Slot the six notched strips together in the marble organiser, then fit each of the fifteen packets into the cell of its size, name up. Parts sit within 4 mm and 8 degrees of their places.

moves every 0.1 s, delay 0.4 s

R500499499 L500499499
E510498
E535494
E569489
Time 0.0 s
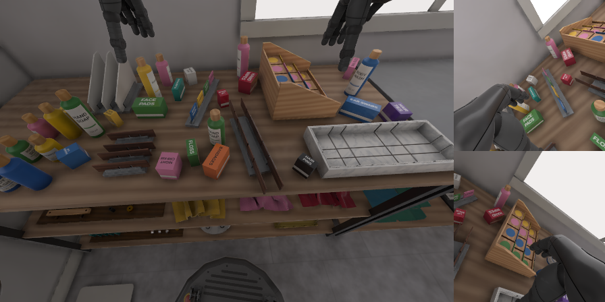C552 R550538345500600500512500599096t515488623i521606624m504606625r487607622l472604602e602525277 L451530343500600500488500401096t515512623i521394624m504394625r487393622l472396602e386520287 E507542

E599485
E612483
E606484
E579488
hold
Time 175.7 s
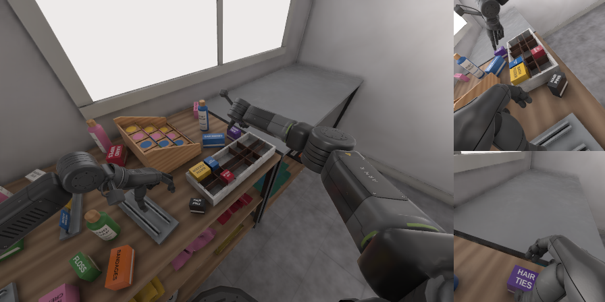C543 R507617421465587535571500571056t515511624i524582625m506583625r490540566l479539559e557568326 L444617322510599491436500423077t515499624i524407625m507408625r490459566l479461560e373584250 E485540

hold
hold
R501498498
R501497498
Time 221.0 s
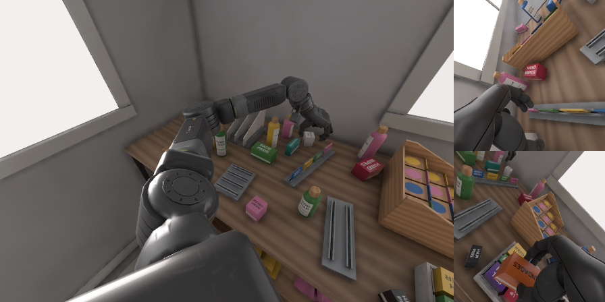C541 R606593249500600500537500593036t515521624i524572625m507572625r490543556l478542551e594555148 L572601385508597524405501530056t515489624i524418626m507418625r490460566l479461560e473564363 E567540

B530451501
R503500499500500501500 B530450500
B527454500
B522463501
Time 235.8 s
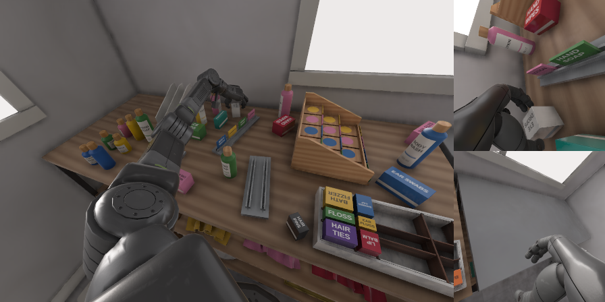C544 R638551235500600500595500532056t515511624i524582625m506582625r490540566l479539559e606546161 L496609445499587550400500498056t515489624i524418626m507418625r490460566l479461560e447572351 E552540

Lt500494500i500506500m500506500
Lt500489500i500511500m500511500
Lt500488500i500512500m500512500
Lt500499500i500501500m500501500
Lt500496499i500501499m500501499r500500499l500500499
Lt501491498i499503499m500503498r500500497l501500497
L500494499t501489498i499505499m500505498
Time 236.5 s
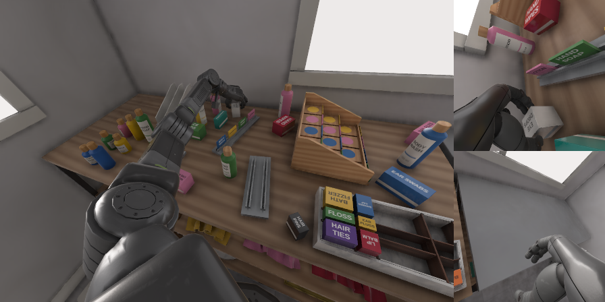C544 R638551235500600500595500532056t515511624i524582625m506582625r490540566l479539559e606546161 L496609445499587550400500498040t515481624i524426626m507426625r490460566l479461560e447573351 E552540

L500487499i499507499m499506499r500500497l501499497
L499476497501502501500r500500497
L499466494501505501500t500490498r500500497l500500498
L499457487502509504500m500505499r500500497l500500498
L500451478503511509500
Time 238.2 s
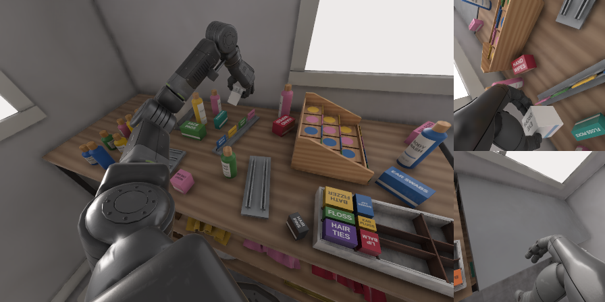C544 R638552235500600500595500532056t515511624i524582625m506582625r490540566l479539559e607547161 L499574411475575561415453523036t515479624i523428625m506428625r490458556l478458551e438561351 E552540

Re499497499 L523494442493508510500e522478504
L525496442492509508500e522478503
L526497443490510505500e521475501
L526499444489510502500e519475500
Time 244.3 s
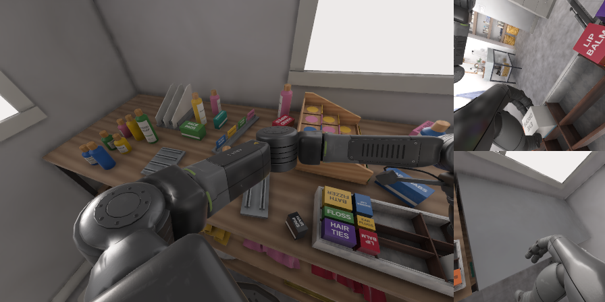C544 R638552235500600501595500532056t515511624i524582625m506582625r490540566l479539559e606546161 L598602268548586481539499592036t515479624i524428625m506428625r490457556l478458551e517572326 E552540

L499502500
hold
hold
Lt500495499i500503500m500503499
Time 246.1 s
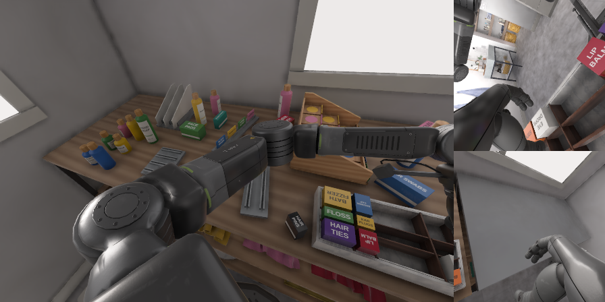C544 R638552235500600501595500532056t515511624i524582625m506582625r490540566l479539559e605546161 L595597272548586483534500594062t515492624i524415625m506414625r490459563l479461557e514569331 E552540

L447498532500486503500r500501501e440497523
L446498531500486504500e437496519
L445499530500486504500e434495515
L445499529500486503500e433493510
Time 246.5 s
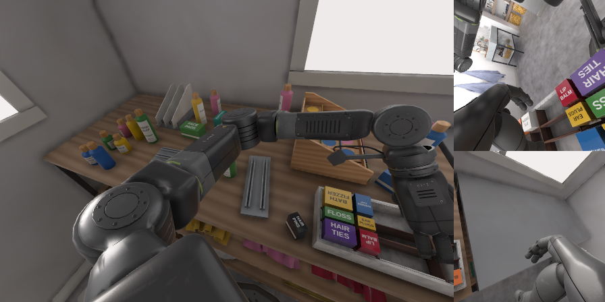C544 R638552235500600501595500532056t515511624i524582625m506582625r490540566l479539559e606546161 L577593285547588494514499599063t515492624i524414625m506414625r490459565l478461559e495568345 E552540

L445500528500486503500e429491505
L444500528499486503500
L444499526499486503500
L443500526499486503500
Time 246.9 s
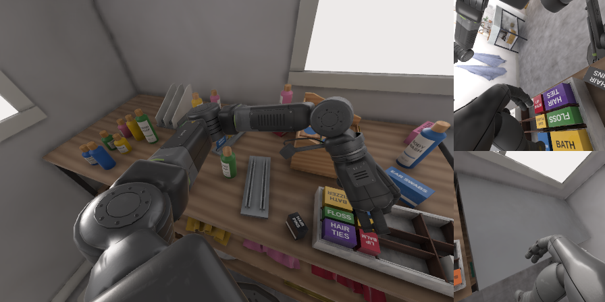C544 R638552234500600501595500532056t515511624i524582625m506582625r490540566l479539559e606546161 L557593297544590502495500600063t515492624i524414625m506414625r490460566l479461559e471566353 E552540

L443500525499486503500
L443501524499486503500
L444501523499486503500
L442501523499486503500
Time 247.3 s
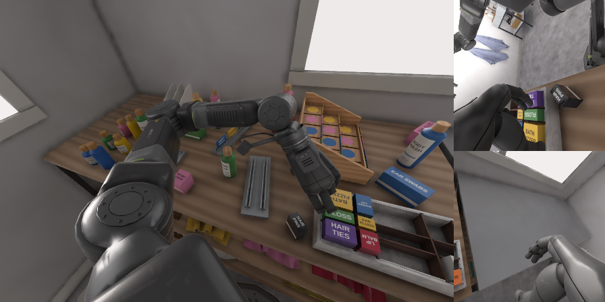C544 R638552235500600501595500532056t515511624i524582625m506582625r490540566l479539559e606546161 L536593308540591510477500597063t515492624i524414625m506414625r490460566l479461559e443562352 E552540

L442501522499486503500e440466448
L441502521499486503500e447469443
L442502520498486503500e454474441
L442502519498486503500e461478440
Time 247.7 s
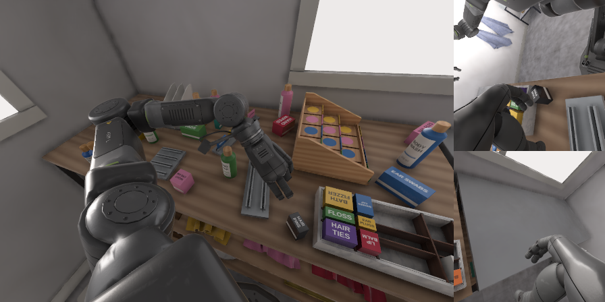C544 R638552235500600500595500532056t515511624i524582625m506582625r490540566l479539559e606546161 L515594318535592515459500591063t515492624i524414625m506414625r490460566l479461559e415553342 E552540

L442503518498486503500
L441503518498485503500
L441504516498485503500
L440505515498485503500
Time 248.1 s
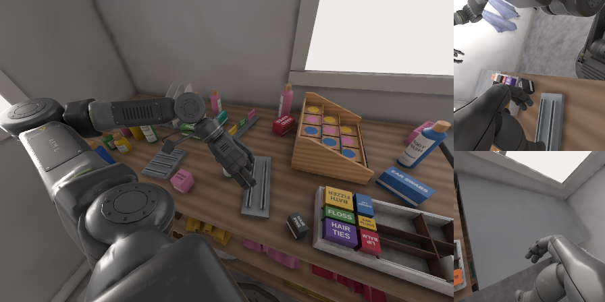C544 R638551235500600501595500532056t515511624i524582625m506582625r490540566l479539559e607546161 L492595326529594520443500582063t515492624i524414625m506414625r490460566l479461559e394540321 E552540

L442506512498485502500
L450507509498487502500
L460507506498489502500
L473508503499492502500
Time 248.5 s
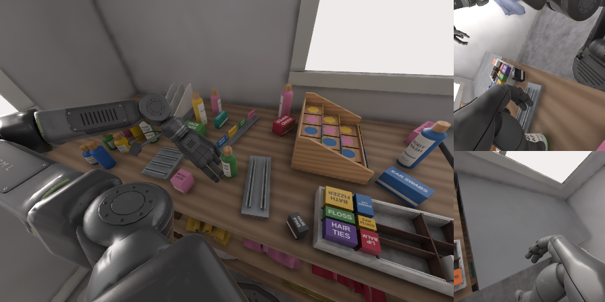C544 R638551235500600501595500532056t515511624i524582625m506582625r490540566l479539559e607546161 L470596333522595522428500570063t515492624i524414625m506414625r490460566l479461559e383535299 E552540

L484507502499494502500
L493505501
hold
L500500500500499500500
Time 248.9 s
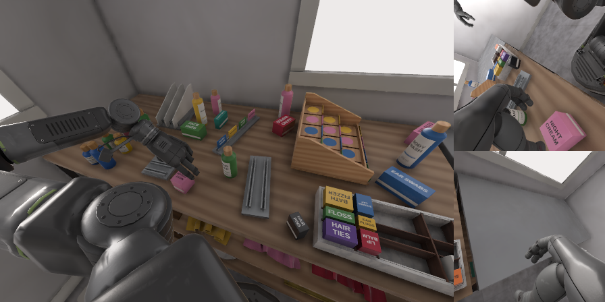C544 R638551235500600501595500532056t515511624i524582625m506582625r490540566l479539559e607546161 L450599337516596523417501556063t515492624i524414625m506414625r490460566l479461559e380534283 E552540

hold
hold
L502506500
L503512500
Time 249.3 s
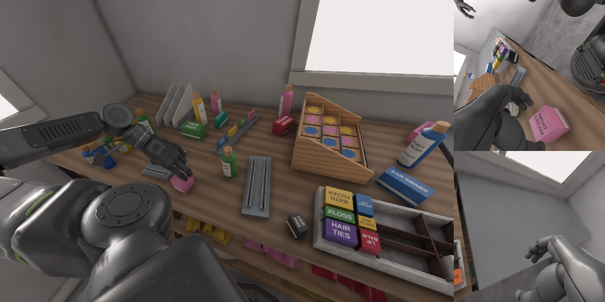C544 R638551235500600501595500532056t515511624i524582625m506582625r490540566l479539559e607546161 L445601337513596523414500551063t515492624i524414625m506414625r490460566l479461559e380534280 E552540

L503517500
L502515500
L501512501
L500507501
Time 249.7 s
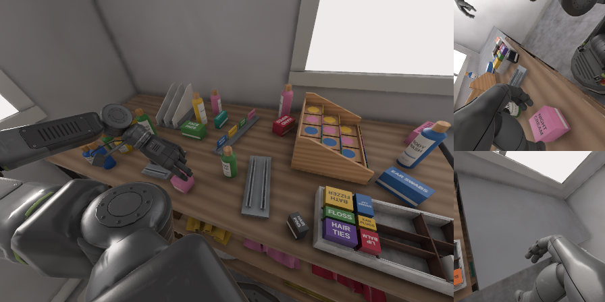C544 R638551235500600501595500532056t515511624i524582625m506582625r490540566l479539559e607546161 L445602337513596523414500551063t515492624i524414625m506414625r490460566l479461559e380534280 E552540

L501503500
L501501500
hold
hold
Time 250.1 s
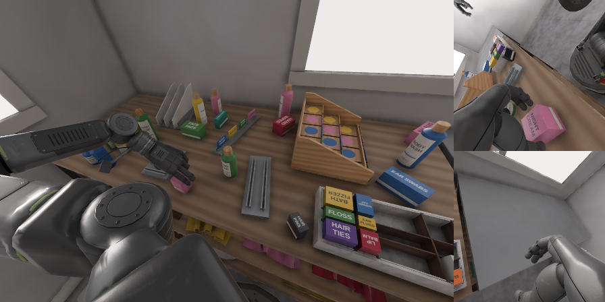C544 R638551235500600501595500532056t515511624i524582625m506582625r490540566l479539559e607546161 L446608337514596523414500551063t515492624i524414625m506414625r490460566l479461559e380536282 E552540

hold
hold
L501499500
L502499500
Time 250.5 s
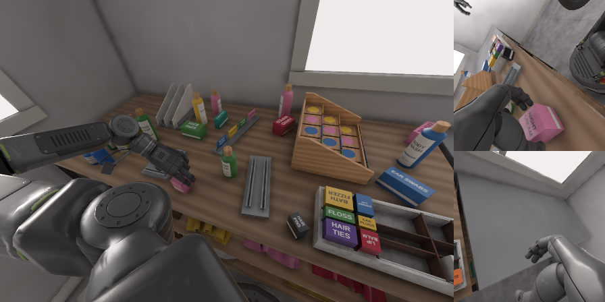C544 R638551235500600501595500532056t515511624i524582625m506582625r490540566l479539559e607546161 L446609337513596523414500551063t515492624i524414625m506414625r490460566l479461559e380536283 E552540

hold
L502500500
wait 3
L499499500499500501500t500494500i500506500m500506500
Lt500489500i500511500m500511500
L499499500t500488500i500512500m500512500
Lt500499500i500501500m500501500
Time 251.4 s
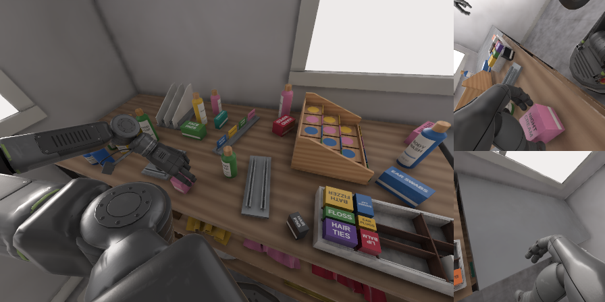C544 R638551235500600501595500532056t515511624i524582625m506582625r490540566l479539559e607546161 L446609337513596523414500551063t515492624i524414625m506414625r490460566l479461559e380536283 E552540

Lt500496499i500501499m500501499r500500499l500500499
Lt501491498i499503499m500503498r500500497l500500497
Lt501490499i499505500m500505499
Lt500491499r500500497l501500497
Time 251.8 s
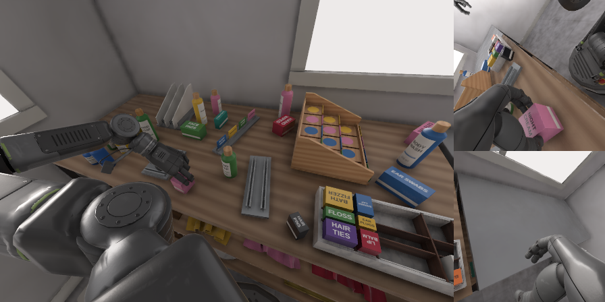C544 R638551235500600501595500532056t515511624i524582625m506582625r490540566l479539559e607546161 L445609337513597522414500551046t515484625i524424626m506424626r490460566l479461559e380535283 E552540

Lt500490499i500507499m500507499r500500497
L500498500t500489499l501499498
L500492500i500507499r500500497l500500498
L501484501
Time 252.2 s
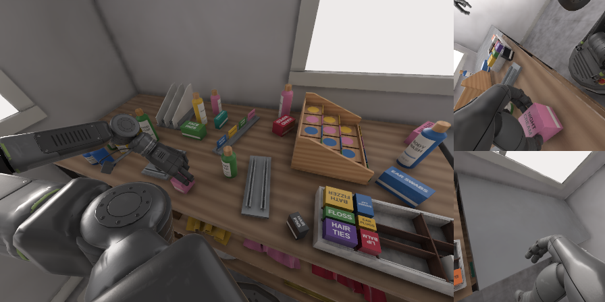C544 R638551235500600501595500532056t515511624i524582625m506582625r490540566l479539559e607546161 L445609337513597522414500551044t515482624i523424625m506424625r490460563l479461557e380535283 E552540

L503473502r500499497l500500498
L507463505
L514456510500499500500e504487507
L522453515t501488498r500499499l500499499e504494518
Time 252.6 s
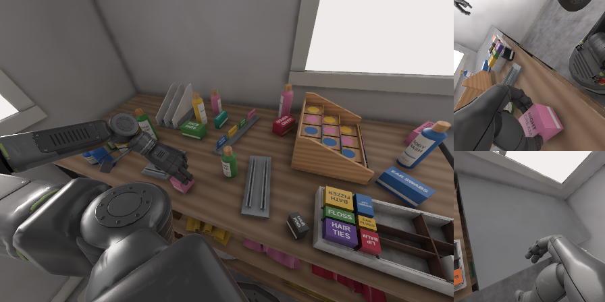C544 R638551235500600501595500532056t515511624i524582625m506582625r490540566l479539559e607546161 L445607337513597522414500551043t515483625i524425625m507425625r490460560l479460554e380535283 E552540

L531455519500499500500e505502530
L538459521500499500500e507504538
L544464522r499499499l500499499
L548469521500498500500
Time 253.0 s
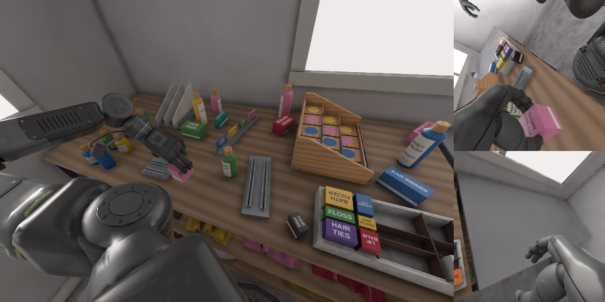C544 R638551235500600501595500532056t515511624i524582625m506582625r490540566l479539559e607546161 L449593340512597522413500550043t515483625i524425625m507425625r490459558l479460552e380532283 E552540

L551474518
L553477516
L555479513500499499500
L556481511
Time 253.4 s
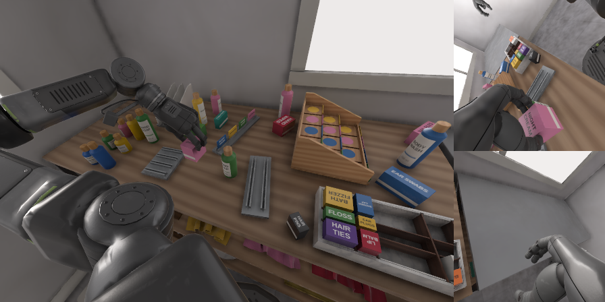C544 R638551235500600500595500532056t515511624i524582625m506582625r490540566l479539559e607546161 L463578347512597522413500549043t515483624i524425625m507425625r490458556l478459551e383532296 E552540

L557484508501498499500
L558486505501499500500
L556489502501499500500
L555490500500499499500e570562554
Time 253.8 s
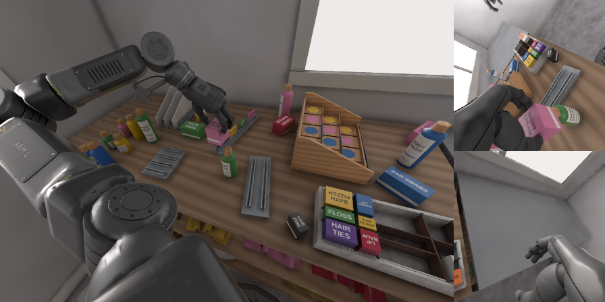C544 R638551235500600500595500532056t515511624i524582625m506582625r490540566l479539559e607546161 L483569353512597522412500548043t515483624i524425625m507425625r490458556l478458551e392532315 E552540

L556491497500498499500
L559491493
L559493489501499500500
L560495487
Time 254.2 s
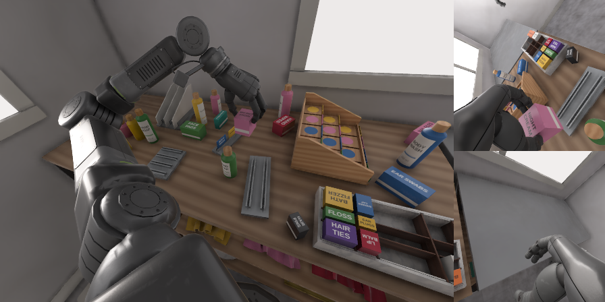C544 R638551235500600500595500532056t515511624i524582625m506582625r490540566l479539559e606546161 L504565355511597522412499547043t515483624i524425625m507425625r490458556l478458551e409547338 E552540

L558496484501499499500
L556498483
L556499480501499499500
L555500478
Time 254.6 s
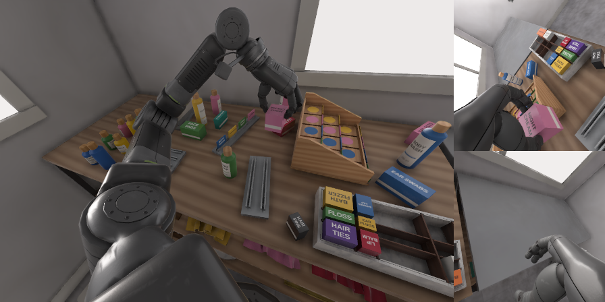C544 R638552235500600500595500532056t515511624i524582625m506582625r490540566l479539559e606546161 L527562353511597522411500545043t515483624i524425625m507425625r490458556l478458551e438562351 E552540

L554502474500498500500
L552503472
L550504470500499499500
L549505468
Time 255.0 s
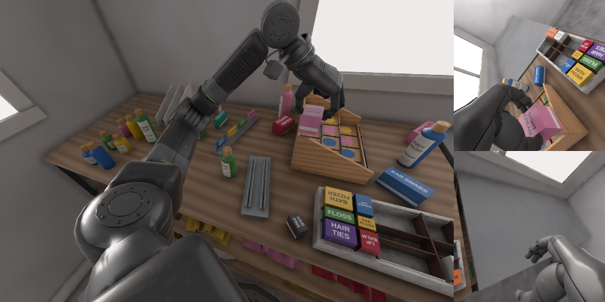C544 R638552235500600500595500532056t515511624i524582625m506582625r490540566l479539559e606546161 L549562347511597523410499544043t515483624i524425625m507425625r490458556l478458551e461563354 E552540

L547507466501499499500
L545509464
L543510461500498499500
L541512459e537499480
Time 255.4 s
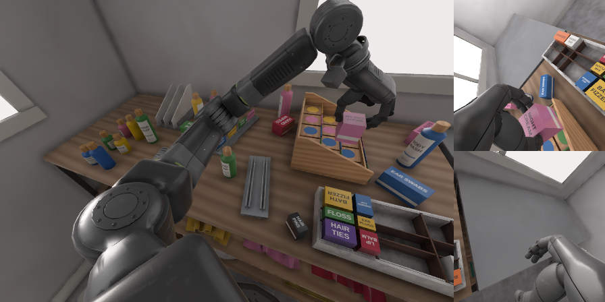C544 R638552234500600500595500532056t515511624i524582625m506582625r490540566l479539559e606546161 L569564336510597523409499542043t515483624i524425625m507425625r490458556l478458551e481563351 E552540

L538514458500499499500
L535517457
L531519456500499499500
L528523455
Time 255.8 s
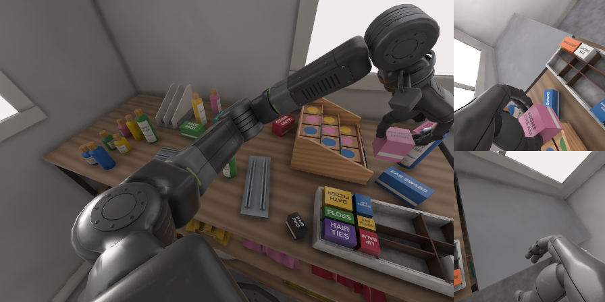C544 R638552234500600500595500532056t515511624i524582625m506582625r490540566l479539559e606546161 L586568322510597523409499541043t515483624i524425625m507425625r490458556l478458551e497562344 E552540

L524528457500498499500
L520533459
L513535467
L507533478
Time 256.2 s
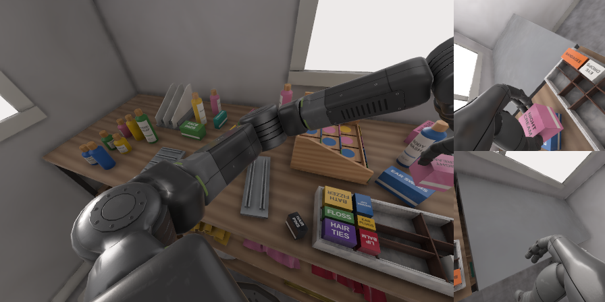C544 R638551234500600501595500532056t515511624i524582625m506582625r490540566l479539559e606546161 L600575305510597524408500540043t515483624i524425625m507425625r490458556l478458551e510563335 E552540

L502526489500499500500
L500519495
L499509498
L498504499
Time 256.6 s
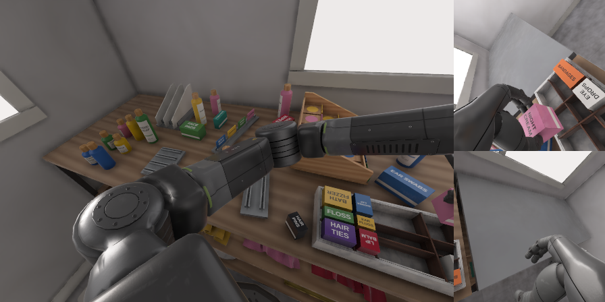C544 R638552235500600501595500532056t515511624i524582625m506582625r490540566l479539559e605546161 L607587291510597524408500538043t515483624i524425625m507425625r490458556l478458551e518568327 E552540

hold
hold
hold
hold
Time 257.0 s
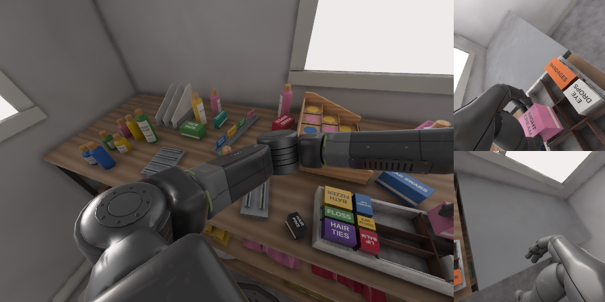C544 R638551235500600501595500532056t515511624i524582625m506582625r490540566l479539559e606546161 L608594289509597524407499538043t515483624i524425625m507425625r490458556l478458551e518573325 E552540

hold
L498498500
hold
L497498500
L498498501
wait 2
L499499499
L498501499501501499500
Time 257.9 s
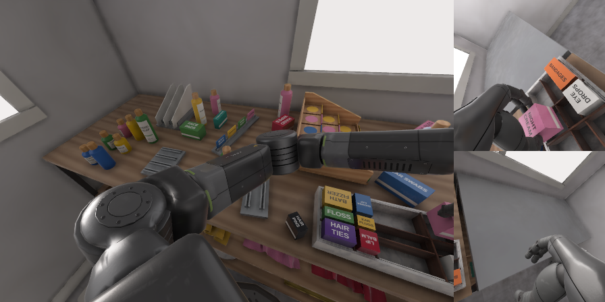C544 R638552235500600501595500532056t515511624i524582625m506582625r490540566l479539559e606546161 L607594289509597524407500538043t515483624i524425625m507425625r490458556l478458551e518573325 E552540

L498504498
L498506499
L499505500
L499505500
L499505500
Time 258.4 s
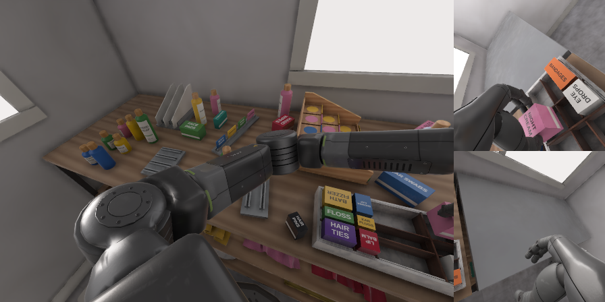C544 R638552235500600501595500532056t515511624i524582625m506582625r490540566l479539559e606546161 L608594288510597524407500538043t515483624i524425625m507425625r490458556l478458551e518573325 E552540

L498505500
L498504501
L498505501
L499505500
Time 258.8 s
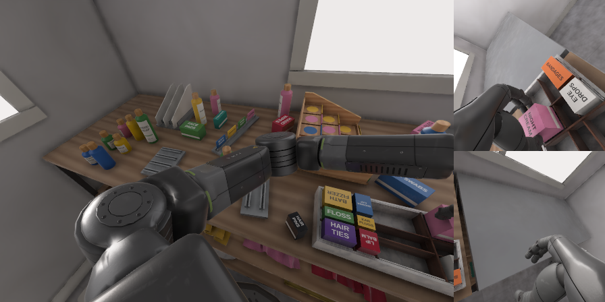C544 R638552235500600501595500532056t515511624i524582625m506582625r490540566l479539559e606546161 L608597288510596525408500539043t515483624i524425625m507425625r490458556l478458551e517575325 E552540

L499505500
L499505500
L498505500
L498505500
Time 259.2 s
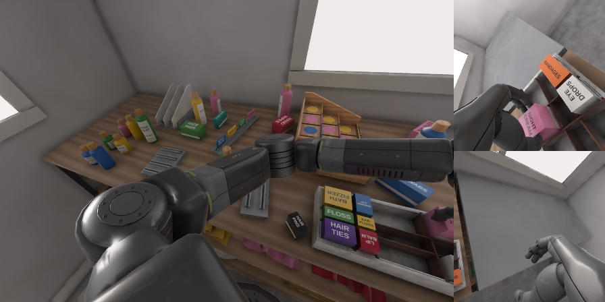C544 R638552235500600501595500532056t515511624i524582625m506582625r490540566l479539559e606546161 L607599288510596525408500538043t515483624i524425625m507425625r490458556l478458551e517576325 E552540

L499504500500500499500
L499505500
L499505500
L498504500
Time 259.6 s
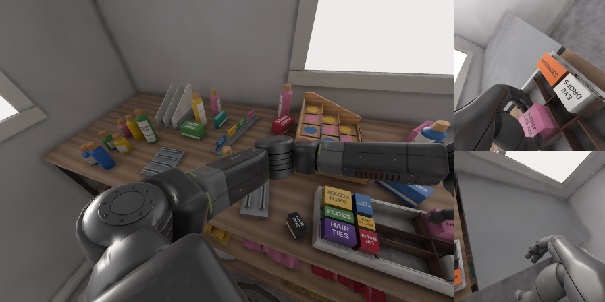C544 R638552235500600501595500532056t515511624i524582625m506582625r490540566l479539559e606546161 L607602288510596525408500538043t515483624i524425625m507425625r490458556l478458551e516578325 E552540

hold
hold
L499499500
Lt502488498i499506499r500499499
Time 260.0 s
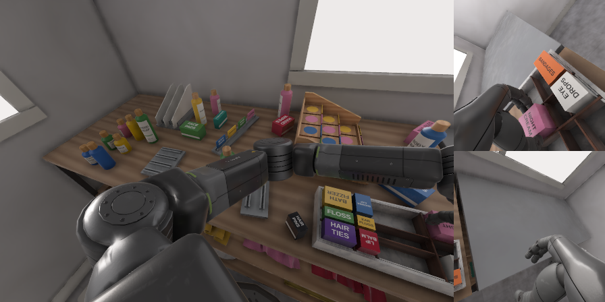C544 R638552235500600501595500532056t515511624i524582625m506582625r490540566l479539559e606546161 L608604288511596525408500538043t515483624i524425625m507425625r490458556l478458551e516579325 E552540

Le500496501
Le500489505
Le500481508
Le500477510
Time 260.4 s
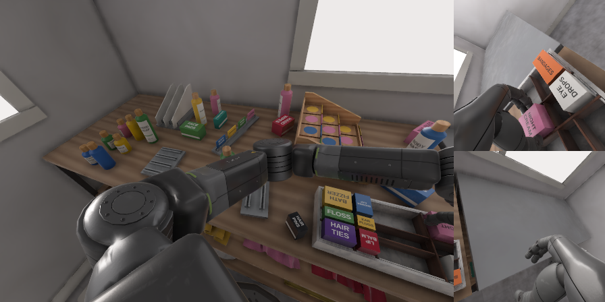C544 R638552235500600501595500532056t515511624i524582625m506582625r490540566l479539559e606546161 L607605288511596525408500538043t515483624i524425625m507425625r490458556l478458551e516579325 E552540

Le500477509
hold
hold
hold
